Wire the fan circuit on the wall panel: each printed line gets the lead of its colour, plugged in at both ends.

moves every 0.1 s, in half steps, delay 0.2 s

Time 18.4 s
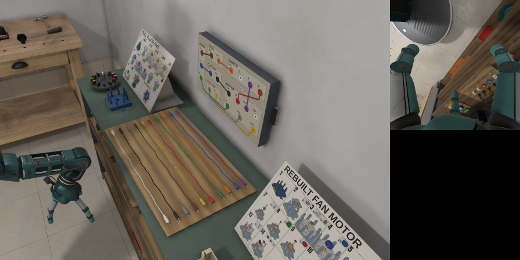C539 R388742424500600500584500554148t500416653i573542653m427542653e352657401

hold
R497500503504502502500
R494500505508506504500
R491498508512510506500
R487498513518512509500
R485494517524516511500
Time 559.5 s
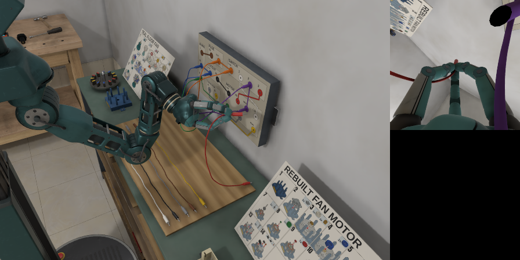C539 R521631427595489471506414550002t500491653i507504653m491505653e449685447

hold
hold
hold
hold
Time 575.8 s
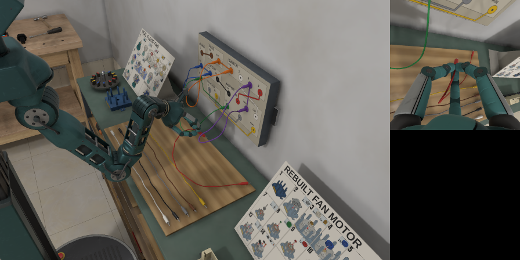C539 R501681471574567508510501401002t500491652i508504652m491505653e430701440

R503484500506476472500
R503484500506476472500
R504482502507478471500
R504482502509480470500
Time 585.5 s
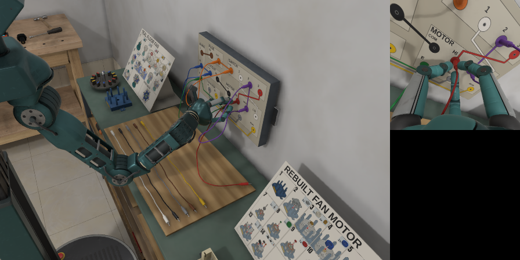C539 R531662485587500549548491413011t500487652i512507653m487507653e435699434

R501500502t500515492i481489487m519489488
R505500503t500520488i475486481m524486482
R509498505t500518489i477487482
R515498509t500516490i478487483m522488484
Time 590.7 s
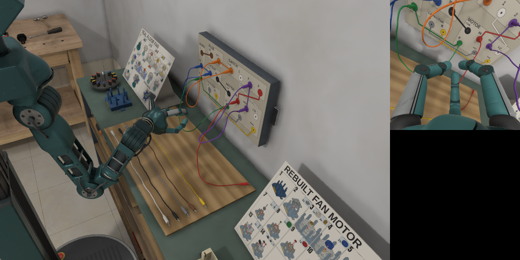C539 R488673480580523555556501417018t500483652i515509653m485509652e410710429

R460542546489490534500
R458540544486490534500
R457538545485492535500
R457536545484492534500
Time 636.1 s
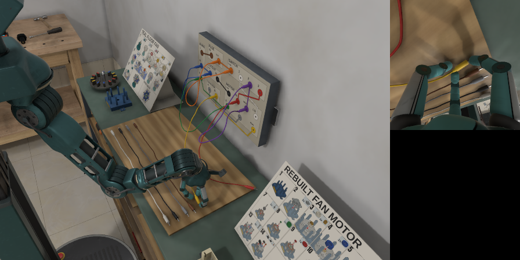C539 R502723427502600497449499414032t500484652i536521652m486508652e436698421

Ri497498501m500500501
Ri496497501
Rt500499500i495497499
Ri495497498
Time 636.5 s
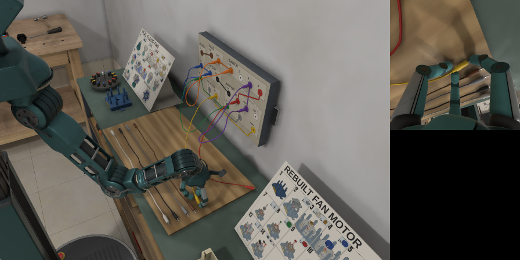C539 R502723427502600498449499414032t500484653i536521654m486508652e435698421

Ri495497497m500500499
Ri497498497
Rt500501500i501501498m499501499
Ri506503499
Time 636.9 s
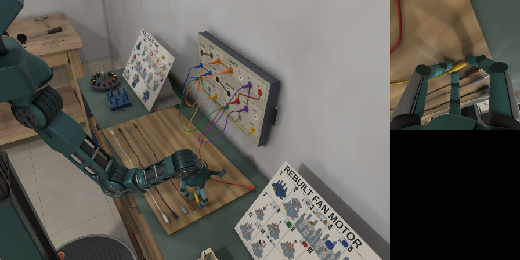C539 R502723427501600498449499414029t500484653i532518652m487508653e435698421

Ri507504502m500500501
R499504498t500499501i503502502m500500501
Rt500498501
hold
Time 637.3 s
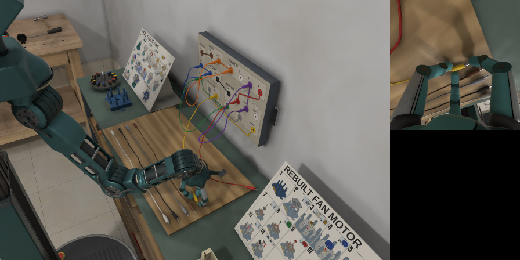C539 R502723427501600498449499414032t500485652i535520651m486508652e435698421

Rt500497501
Rm500500501
Rt500496502
hold
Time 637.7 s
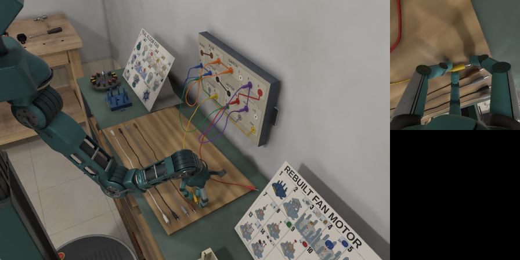C539 R502723427501600498449499414032t500485652i536521652m486508652e435698421

Rt500496502
hold
Rt500500499m499501500
hold
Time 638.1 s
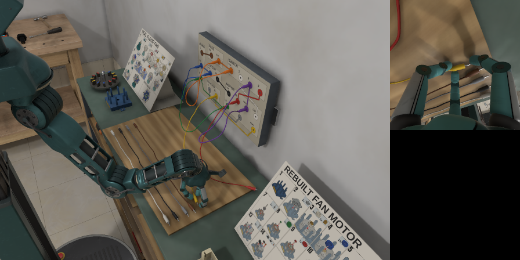C539 R502723427501600498449499414032t500484653i536521652m487508653e435698421

Rt500501499m498501499
Rm497502500
hold
Rt500501501m498501501
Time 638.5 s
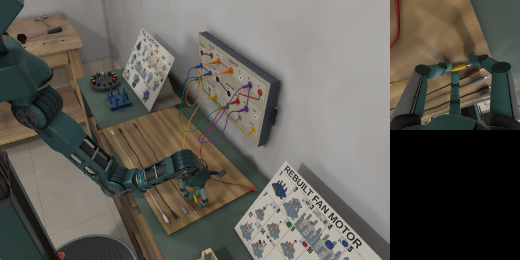C539 R502723427501600498449499414032t500484652i536521652m487508652e435699421

Rt500500502m499500502
Rm500500502
Rt500498502m501499502
Rt500497501m502499501
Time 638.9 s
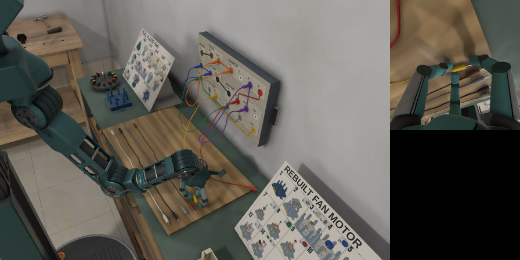C539 R502723427501600498449499414032t500485653i536521652m485509653e435698421

Rt500496501m502499501
hold
hold
hold
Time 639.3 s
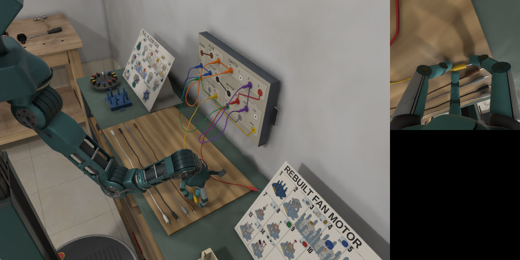C539 R501723427501600498449499414032t500484653i536521652m487507654e436698421

hold
Rt500503499m500500499
Rt500515498m509495498
Rt500514499
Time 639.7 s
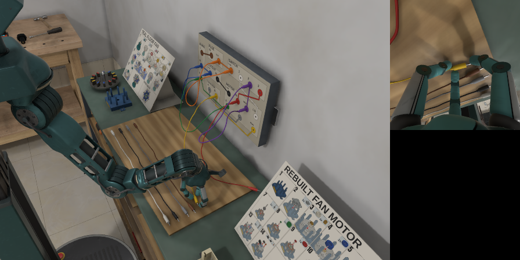C539 R501723427501600498449499414032t500483654i536521652m488507654e436698421

Rt500513499
Rt500516495i499500500
Rt500516492
Rt500514490
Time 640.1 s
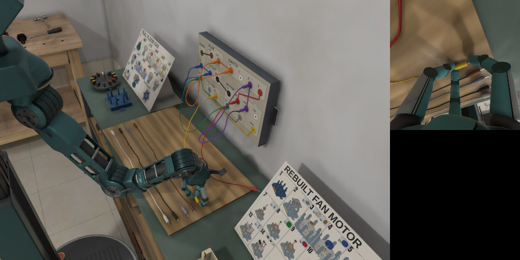C539 R502723427502600499449500414024t500491655i536521652m490506654e436698421

Rt500506493
Rt500498495
Rt500493500
Rt500494503
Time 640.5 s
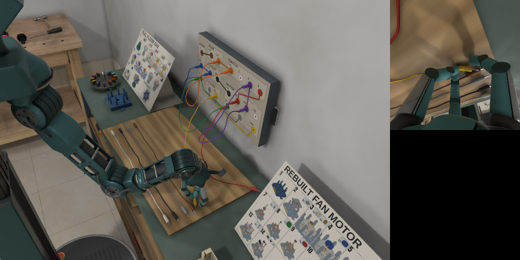C539 R501723427501600498449499414017t500500648i535520652m492505654e436698421

Rt500496504
Rt500497504
hold
hold
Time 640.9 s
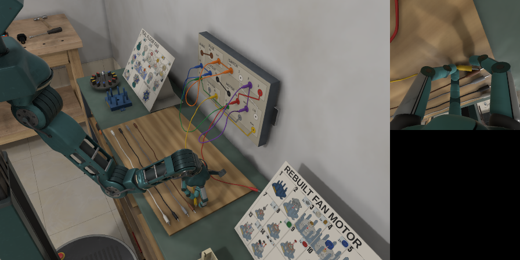C539 R501723427501600498449499414020t500494650i535520652m493504653e436698421

Rt500499501
hold
hold
hold
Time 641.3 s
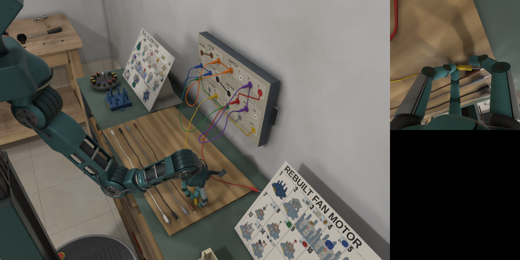C539 R501723427501600498449499414021t500493652i535520652m493504653e436698421

hold
hold
hold
hold
